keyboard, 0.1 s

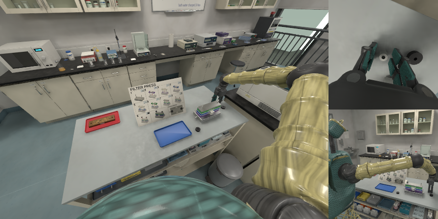R 487 665 794, 0 100 0, 42 0 -91, 42. Base. Head -14 44. Camera 687, 0 70 72, 100 0 0

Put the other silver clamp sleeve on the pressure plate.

> x40
